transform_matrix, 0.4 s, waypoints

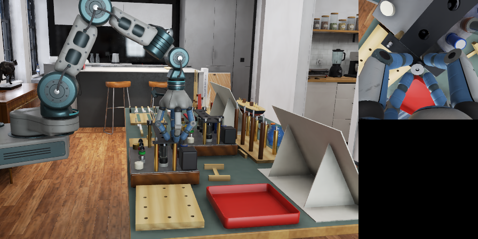R 468 -272 181, 0 0 -100, 91 -42 0, 34, tips 0 -27 158, 27 0 158, 0 26 158, -26 0 157. Base. Camera -113 -1197 470, 53 82 -21, 84 -54 2
matrix: 0.415 0.910 -0.001 0.468 0.910 -0.415 -0.004 -0.272 -0.004 0.000 -1.000 0.181; gripper: 0.034; thumb: 0.000 -0.027 0.158; index: 0.027 0.000 0.158; middle: 0.000 0.026 0.158; ring: -0.026 0.000 0.157
base: 0.000 0.000 0.000

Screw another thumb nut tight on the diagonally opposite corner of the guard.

matrix: -0.441 0.898 0.000 0.468 0.898 0.441 -0.004 -0.272 -0.003 -0.001 -1.000 0.182; thumb: 0.000 -0.026 0.158; ring: -0.027 0.000 0.157
